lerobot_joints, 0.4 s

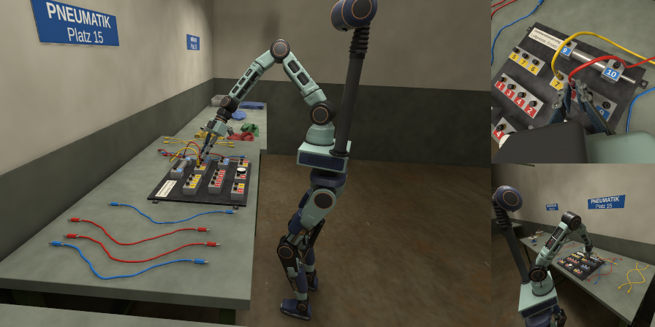R joints 7 38 29 110 39 16 -86, 539 276 973, 24 53 -82, 90 -43 -2, 12. Torso joints 416. Base. Camera -123 1347 1445, 35 -86 -38, -92 -39 4
{"j1.pos": 6.9, "j2.pos": 38.1, "j3.pos": 29.0, "j4.pos": 110.4, "j5.pos": 38.6, "j6.pos": 15.9, "j7.pos": -86.4, "grip.pos": 9, "t1.pos": 416.2, "forward.pos": 0.0, "left.pos": 0.0, "turn_left.pos": 0.0}

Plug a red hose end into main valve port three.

{"j1.pos": 4.8, "j2.pos": 40.5, "j3.pos": 27.1, "j4.pos": 109.1, "j5.pos": 37.6, "j6.pos": 15.2, "j7.pos": -85.6, "grip.pos": 0, "t1.pos": 415.8, "forward.pos": 0.0, "left.pos": 0.0, "turn_left.pos": 0.0}
